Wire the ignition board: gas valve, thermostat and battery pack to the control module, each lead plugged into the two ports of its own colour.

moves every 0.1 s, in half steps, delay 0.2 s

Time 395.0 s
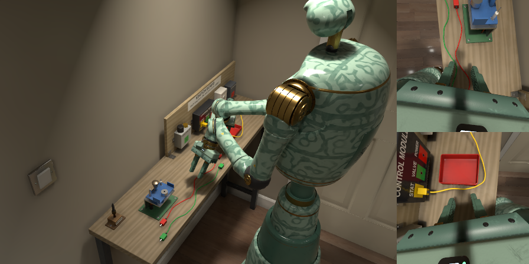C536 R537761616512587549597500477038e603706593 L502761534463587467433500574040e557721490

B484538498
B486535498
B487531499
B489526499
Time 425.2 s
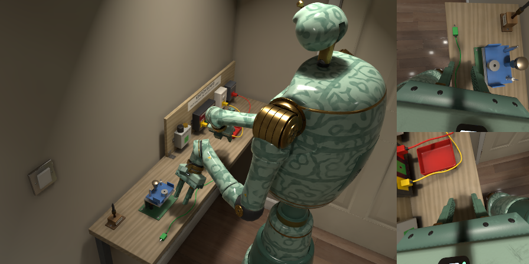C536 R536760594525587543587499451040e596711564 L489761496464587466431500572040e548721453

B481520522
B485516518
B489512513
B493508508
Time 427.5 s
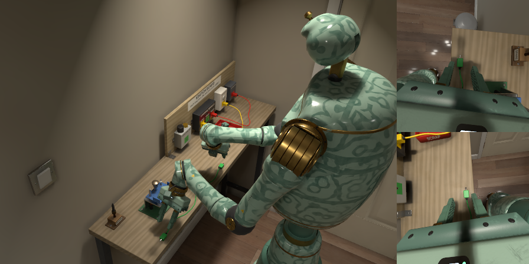C536 R529760568520587546592499461040e591711544 L475767475468586461423500564040e538717439

R505520503500500500497 L501510494500500500497
R509542508e508504504 L500520490500500500495
R513558513500498500497e511506507 L498528488
R515564511e510502515 L498534488502500499500
R510560509501498502500 L501538492
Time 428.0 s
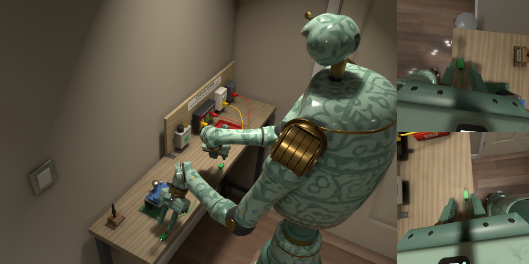C536 R530765569520587546592499461037e591712544 L475769474468586461423500564035e538717438

R504548505 L501536494
R501528502 L500524497
R502512499 L500512500500500500500
R502504499
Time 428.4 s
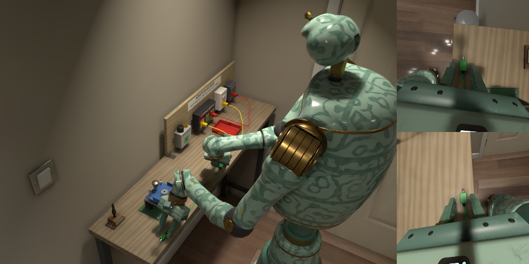C536 R532778571520586547592500462034e591711547 L475777472468587462423500564035e536717436

hold
R500500500 L500500500
R500500500500500500466 L500500500500500500465
hold
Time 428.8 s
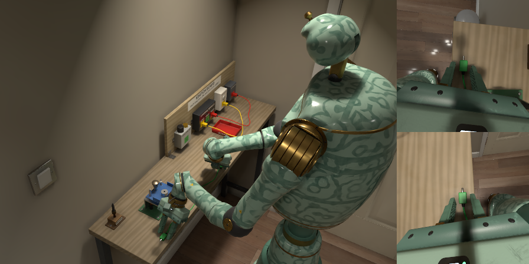C536 R532779571519586547592500462034e591711547 L475779472468587462423500564035e536716437

hold
hold
R502496499 L502498499
R502488499 L502488499
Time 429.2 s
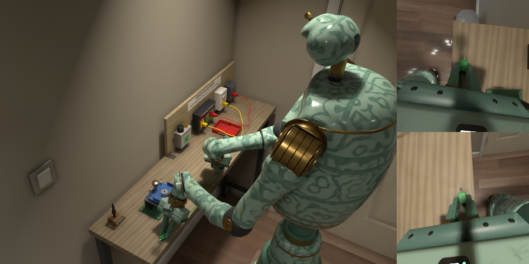C536 R532780571519586547592500462017e591711547 L475779472468587462423500564017e536716437

R500476500 L500476500
R500462500 L500462500
R500454500 L500456497e505502496
R502470499 L500468497
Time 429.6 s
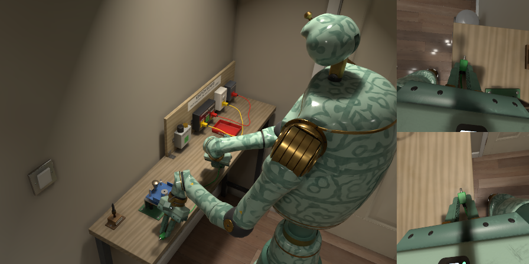C536 R532777570519587546593500462017e592712546 L475777472468587462423500564017e536717436

R500490500
hold
hold
hold
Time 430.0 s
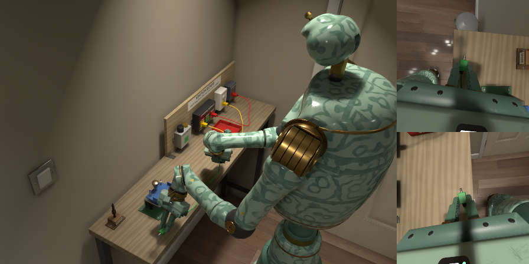C536 R532771570519586547592500462017e593713545 L475770472468587462423500564017e537717436

R502498499
R500484497500498500500 L501486502500502500500
R499460496498494501500 L503462503500506500500
R496434493498488501500 L505436506500512500500
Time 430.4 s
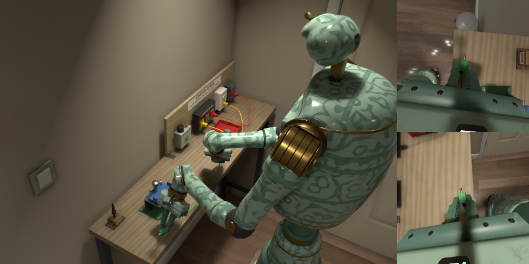C536 R532771571519586547592500462017e593713545 L475770472468587462423500564017e537717436

R497412490500480500500 L508414509498520501500e514504498
R495408491502474499500 L510412515498526501500e511502501
R496422493502468499500 L514424523497530500500e509502505
R496444501502466499500 L520444540499534498500
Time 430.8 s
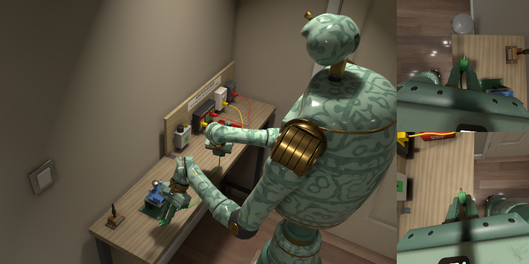C536 R531757569513587547596501471017e596714542 L476758474464587465430500571017e540718436

R500464516500464497500 L528464562500536500500
R503480526499464498500 L537480579500534500500
R506492532500464500500 L540490589500534500500e497496528
R507496536500466500500 L542496595500534500500e490494529
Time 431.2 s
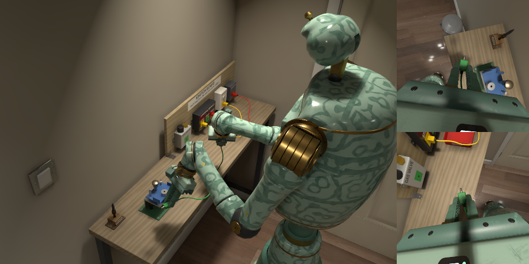C536 R530744570502587550600500496017e600716544 L480745482457587475449500586017e542718438

R508498538500466500500 L544498596500534500500e490492535
R508500538499464498500 L545498598502534499500e491490539
R509500536499464498500 L545498598502534499500e489486540
R509498536498466501500 L545500598502534499500e488484541
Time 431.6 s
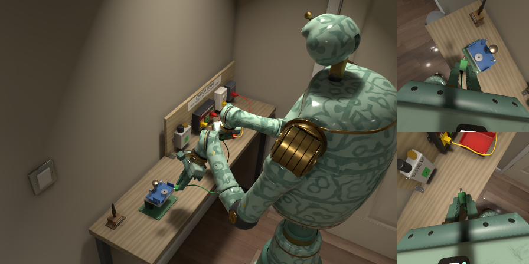C536 R531743577488586549597500523017e608715558 L489744503452586486473501596017e541717445

R507498536498466501500 L546500597502534499500e487482544
R508500538499466498500 L546498597502536499500e487478547
R509500536499464498500 L545498598502536499500e487474550
R508500535498464501500 L546498597502534499500e489470553
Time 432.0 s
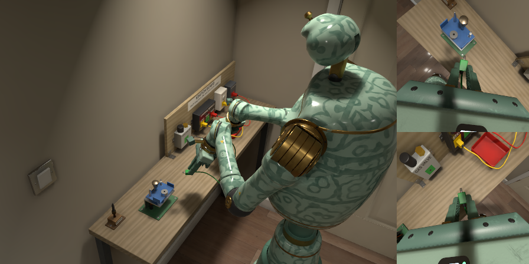C536 R533743585476586544588500548017e617710573 L499743524450587498498501600017e538713455

R508500535498466501500 L548498598502534499500e492468556
R508498532500468500500 L543498589503532500500e494468552
R507498528500474500500 L534500573502526499500e496472542
R504498517500484500500 L524498548502518499500e499480530
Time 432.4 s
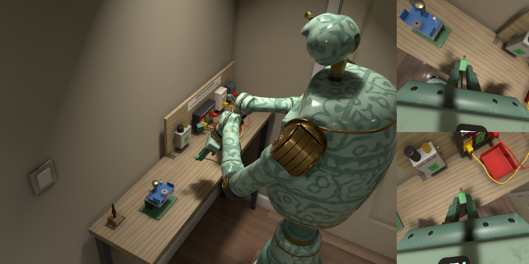C536 R535743593465587536572501569017e626703585 L508743545451587511524501597017e536707467

R502500506500492500500 L511498519
hold
hold
L500500500
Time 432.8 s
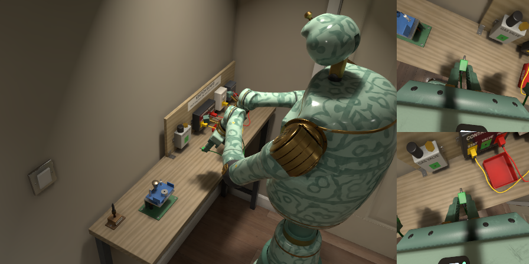C536 R535743598460586531562500579017e630699589 L514743556453587518537501593017e536703474

hold
hold
hold
hold
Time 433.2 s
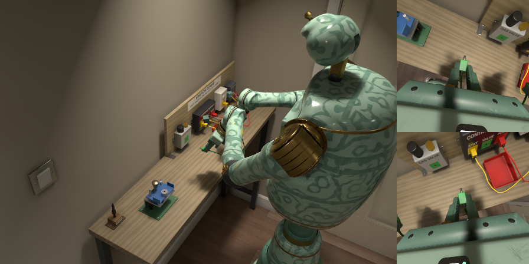C536 R536743598460586531562500579017e630699589 L514743556453587518537500593017e536703474

R500498497
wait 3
B501499500
B505495500
R500500500 B510488500
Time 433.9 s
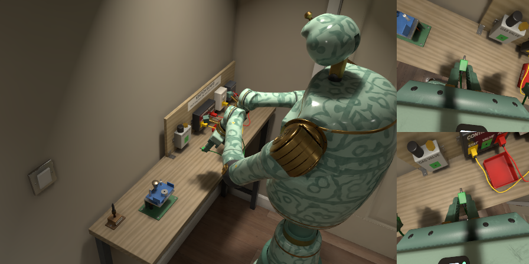C536 R536743597460586531562500579017e630699589 L514743556453587518537500593017e536703474

B516482499
B521477498
B524474498
B526471498
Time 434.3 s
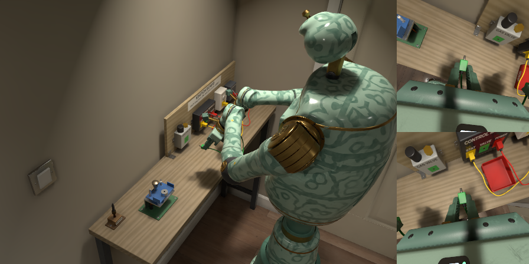C536 R535742603460586531562500579017e629699595 L513743562453587518537500593017e535703480

B527470498
B527471498
B525473498
B521476498
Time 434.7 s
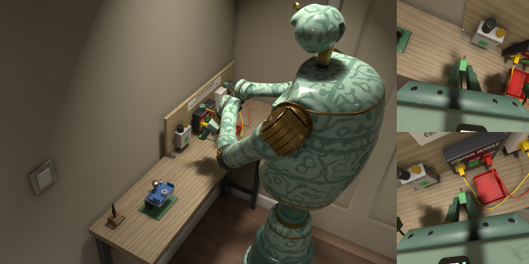C536 R532743620461586531562500578017e627699611 L510743579454587519538500593017e532703497

B518480499
B513485499
B508491499
hold
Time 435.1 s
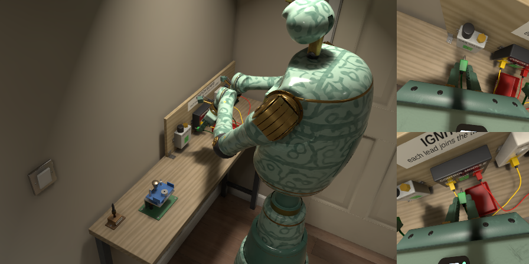C536 R531743635461587531563501578017e625699625 L508743594454587519538500593017e530703512

hold
hold
hold
hold
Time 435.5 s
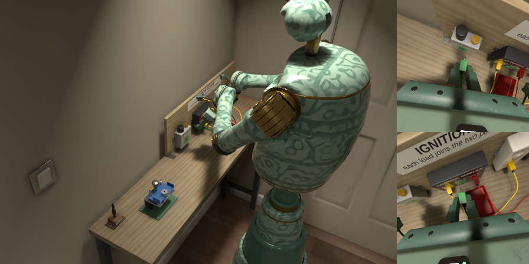C536 R530743638461587531563500578017e625699628 L508743597454587519538500592017e529703515

R500500500
hold
hold
hold
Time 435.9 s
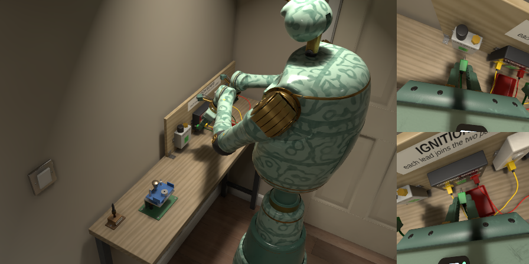C536 R530743638461587531563500578017e625699628 L508743597454587519538500592017e529703515

hold
hold
R497516503500496500500 L497518500500504500500
R494538505500494500500 L493538504500506500500
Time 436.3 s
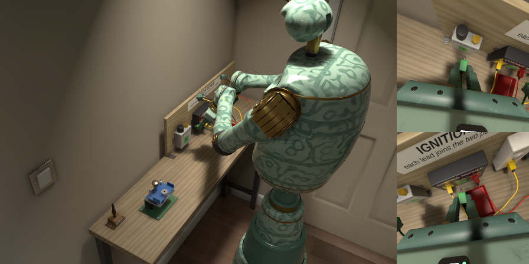C536 R530743638461586531563500578017e624699628 L508743597454587519538500592017e529703515

R491556508500492500500 L490554506500510500500
R489564509500488500500 L489564509502512499500
R488568510500488500500 L489570509502512499500
R488568510500488500500 L488568508500512500500
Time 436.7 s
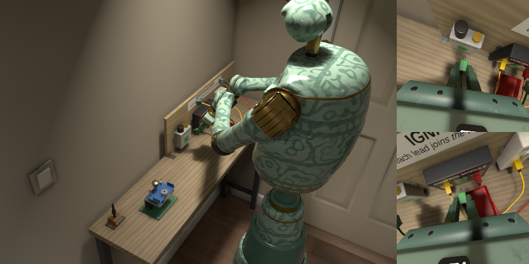C536 R529750639460587530560500580017e624700627 L506750598454587520542501591017e528702514

R491558511500490500500 L491558505500512500500
R492544507500492500500 L494544505502510499500
R497522503 L497524503
R500506500501498502500
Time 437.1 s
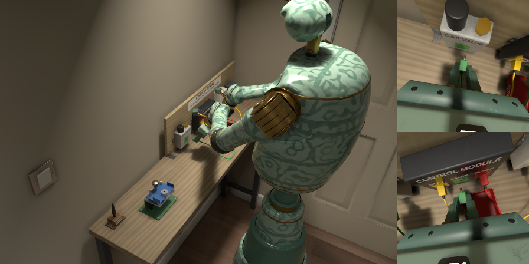C536 R526765641458587526553500585017e621702625 L504765600456587524550501587017e528701516

hold
hold
hold
hold
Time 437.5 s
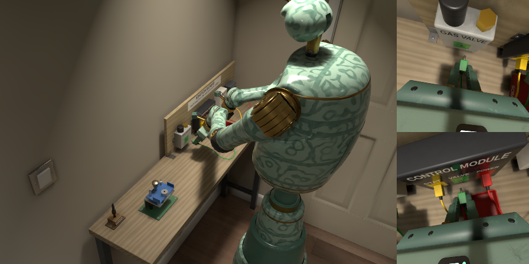C536 R526768642457586526551500586017e620703624 L503768600457587526552500586017e528701516

hold
R501498502
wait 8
R497494503 L493494498
R495488504 L486490496
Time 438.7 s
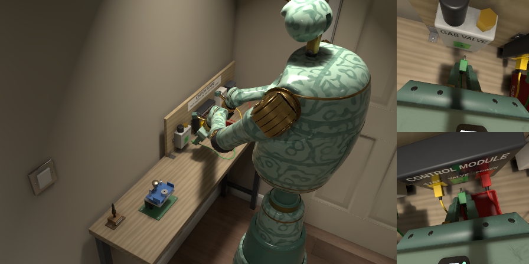C536 R526768642457586526551500586017e620703624 L503768600457587526552500586017e528701516

R495486507 L483488496e482494494
R495486507 L485486497501498502500
R497488505 L486490499
R497492503500502500500 L490494501
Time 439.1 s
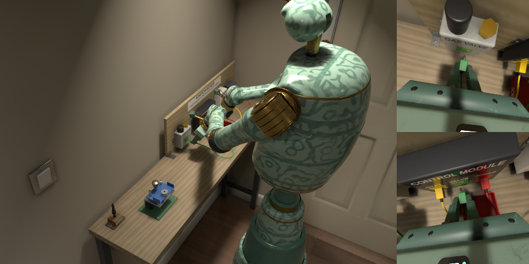C536 R525766643457586526551500586017e620702625 L500766600457587526551500586017e526700515

R497498503 L493498504
R495502504 L493500504
R493502504 L493502504
R493500504 L493500504
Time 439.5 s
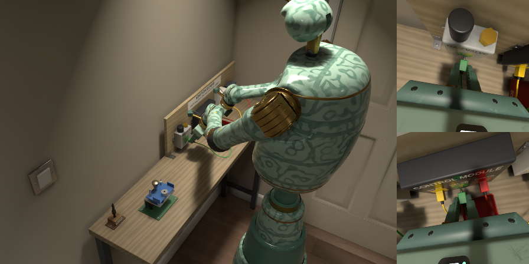C536 R524765644457586526552500586017e619702625 L498765600457586526551500586017e524699516

R493500504 L488500505500500500500
R490500506 L485498507
R491500505
hold
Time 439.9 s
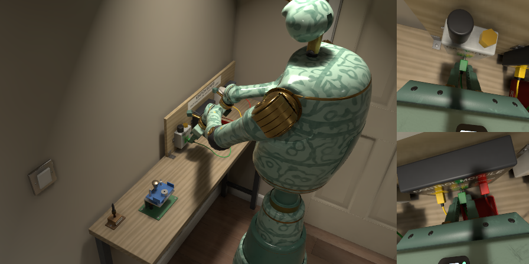C536 R523765645457586526551500586017e617702625 L498766600458587525551500586017e525698517

L485500507
hold
L487500506
L493500504
L500498497
L502498496
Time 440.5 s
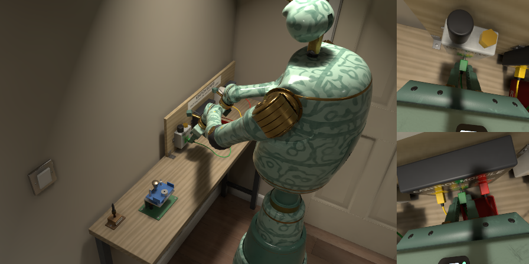C536 R523765645458587526551500586017e617701625 L498765600458587525551500586017e525698517

L502502496
L502502499
L500500500
L496500501
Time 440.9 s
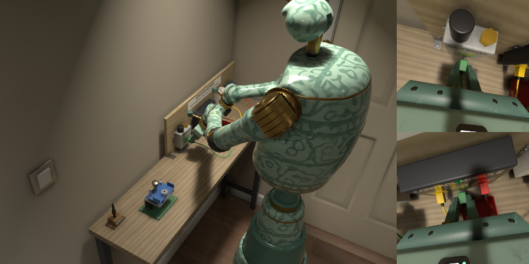C536 R523765645458587526551500586017e617701625 L498765600457586526551500586017e524699516

hold
L494500505
L491500505
L490500506
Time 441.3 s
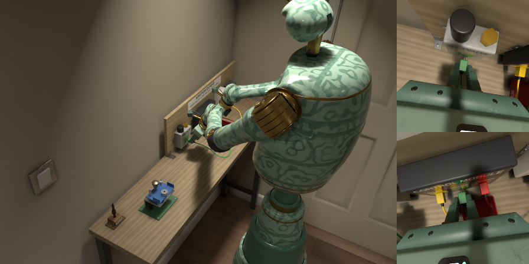C536 R523765645458587526551500586017e617701625 L498765599457587526551500586017e524699515

L487500506
L485500507
hold
hold
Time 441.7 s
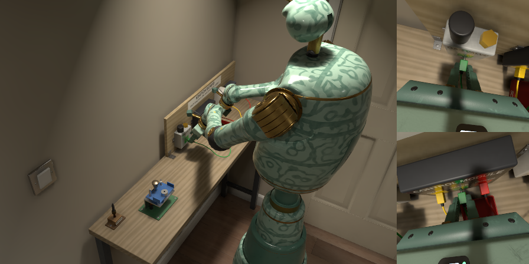C536 R523765645458587526551500586017e617701625 L498765600458587525551500586017e525699517

hold
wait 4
L494502502
L499502498
L503502497
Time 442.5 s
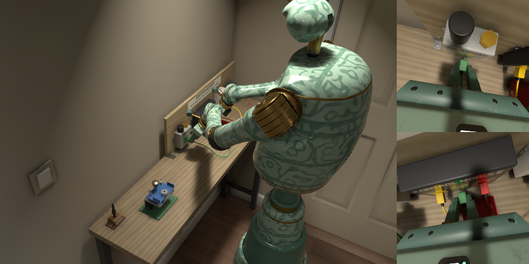C536 R523765645458587526551500586017e617701625 L498765600458587525551500586017e525698517

L505504496
hold
hold
L497502503
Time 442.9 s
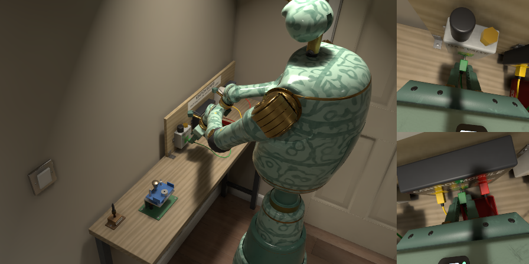C536 R523765645458587525551500586017e617701625 L498766599457586526551500586017e525700515

L494502502
L493500504
L491500505
L490500506
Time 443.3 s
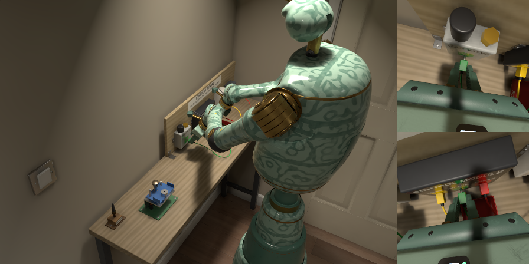C536 R523765645458587525551500586017e617701625 L498766599457587525551500586017e525700516

L488502508
L487502509
hold
hold
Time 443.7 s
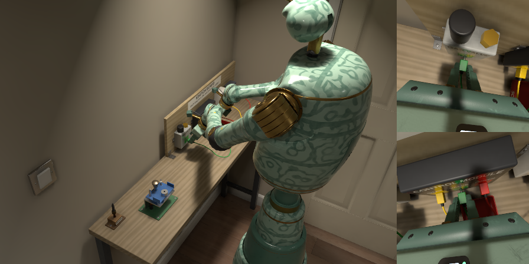C536 R523765645458587526551500586017e617701625 L498766600458587525550500586017e525699517

L494500502
L500500497
L503500497
L505500496
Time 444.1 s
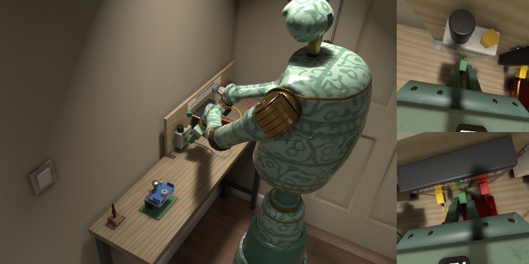C536 R523765645458587526551500586017e617701625 L498766600457587525551500586017e525699517

hold
hold
L496500501
L494500502
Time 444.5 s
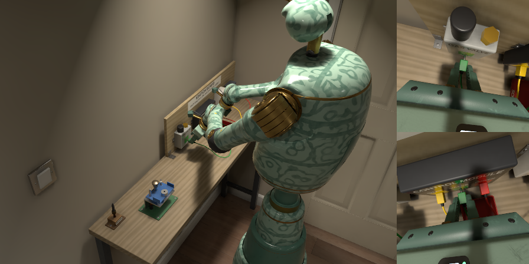C536 R523765645458587525551500586017e617701625 L498765599457586526551500586017e525700515

L493500504
L491500505
L490502506
L488500508
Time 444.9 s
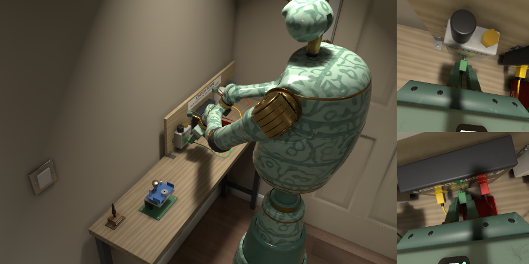C536 R523765645458587526551500586017e617701625 L497765599457587526551500586017e525700515

hold
L487500506
hold
hold
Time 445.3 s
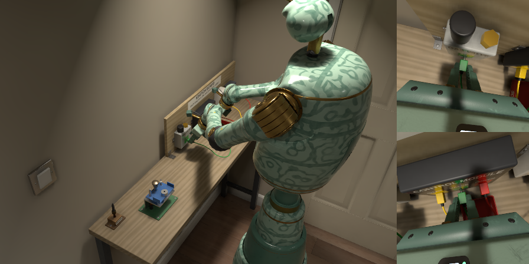C536 R523765645458587526551500586017e617701625 L497765600458587525550500586017e525699517

L494500502
L502500499
L504500499
L506502498
L503502500
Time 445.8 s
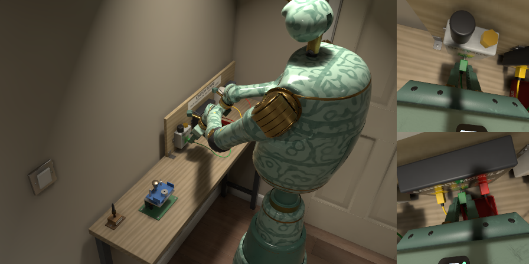C536 R523765645458587525551500586017e617701625 L498765599457587526551500586017e525700516

L500502503
hold
L495500504
L491500505
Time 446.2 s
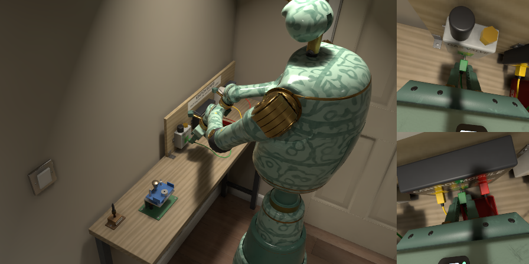C536 R523765645458587525551500586017e617701625 L499766600457587526551500586017e525700515

L490500506
L490502506
L490500506
hold
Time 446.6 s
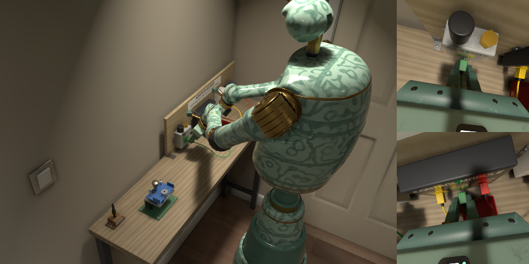C536 R523765645458587526551500586017e617701625 L497765600457587525551500586017e525699516

hold
hold
hold
R484502509 L491502505
R478502514 L488502508
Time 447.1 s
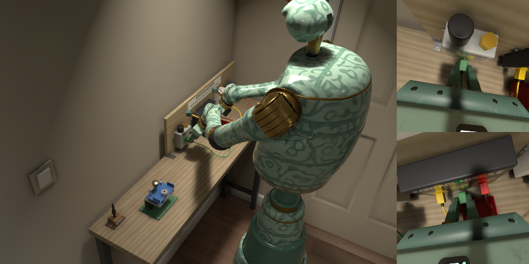C536 R523765645458587526551500586017e617701625 L497765600457587525551500586017e525698517

R475504516
R478502514 L490504506
R478504514 L488504508
R477504517
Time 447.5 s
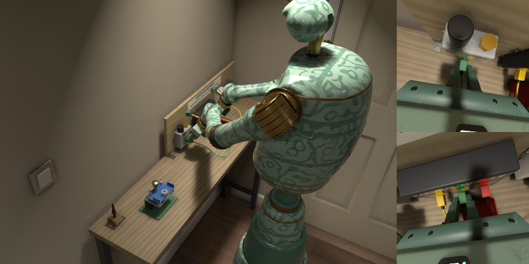C536 R522765645458587525551500586017e615701625 L496765601457587525551500586017e525698518

R477506517 L487504509
R482506513 L484506509
R489504509 L481506511
R494502505 L476506512
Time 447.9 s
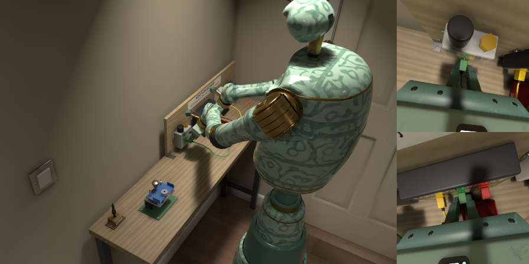C536 R521765646458587525551500586017e614701625 L496765601457587525550500586017e525697518

L478506511
R494500502 L478506511
L477508510
L478510508
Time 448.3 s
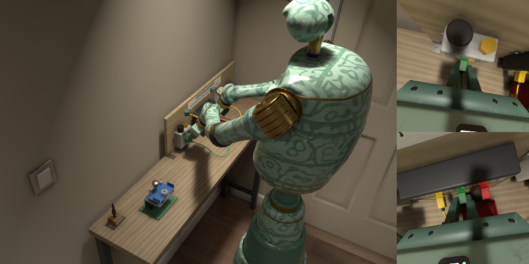C536 R521765646457587526551500586017e614702625 L495766601458587524551500586017e525697519

L485506507e493496501
R497498500 L493502504e492500494
R503496497 L500500500
R506496495 L503498497
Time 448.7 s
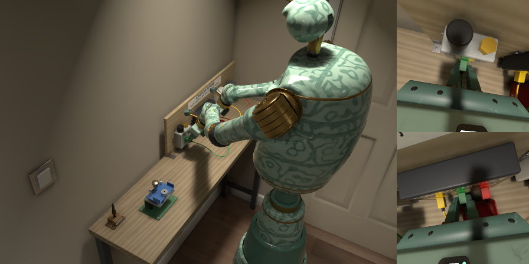C536 R521765646457587526552500586017e614702625 L495766601458587524551500586017e525696519

R509496495 L505498496
hold
hold
R506496495500500500514 L503498497500500500514
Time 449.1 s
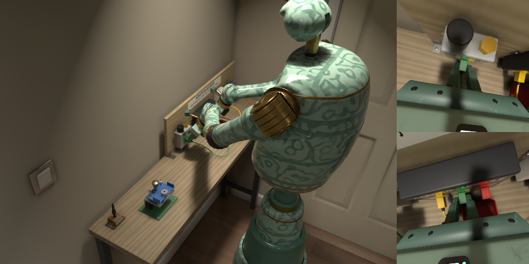C536 R521765646457586526552500586017e616702625 L495766601457587525551500586017e524698518

hold
hold
R504498499
R503498500 L502498499
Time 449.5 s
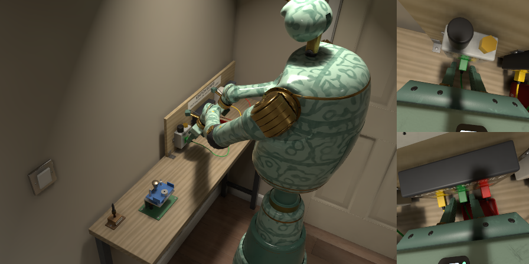C536 R521765645456586526552500586031e616702625 L496765601457587525551500586031e524698518

R509484495 L509484495
R519466489500500500507 L519466489500500500507
R531450481 L531450478
R542442475500500500519e545478522 L542440472500500500523
